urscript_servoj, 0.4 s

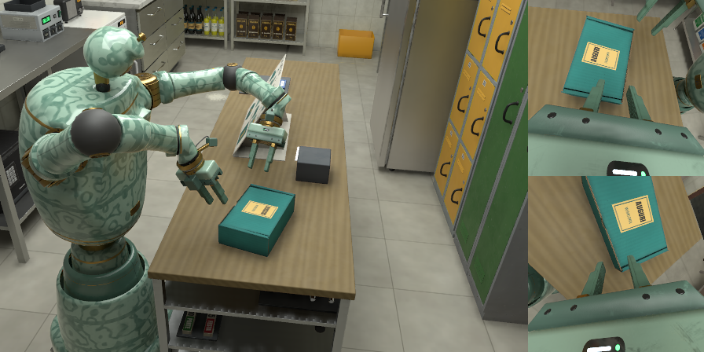R joints 142 28 -123 131 96 -58 41, 452 -72 122, 41 21 -89, 90 -23 36, 40. L joints 104 46 -88 97 145 -76 -30, 522 104 142, -6 -67 -74, -100 10 -1, 40. Torso joints 248. Base. Camera 828 -1087 858, -20 83 -52, 97 26 4
servoj([2.4801, 0.4971, -2.1500, 2.2831, 1.6836, -1.0169, 0.7110]) # right
rq_move(161) # right
servoj([1.8143, 0.8094, -1.5288, 1.6926, 2.5236, -1.3270, -0.5229]) # left
rq_move(162) # left
set_torso([0.248])
set_base([0.000, 0.000, 0.0000])

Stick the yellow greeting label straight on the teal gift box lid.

servoj([2.5456, 0.8720, -2.1632, 2.2889, 2.0385, -1.1684, 0.2247]) # right
rq_move(162) # right
servoj([1.8389, 0.9316, -1.5042, 1.6041, 2.6802, -1.5270, -0.6070]) # left
set_torso([0.246])
set_base([0.000, 0.000, 0.0002])
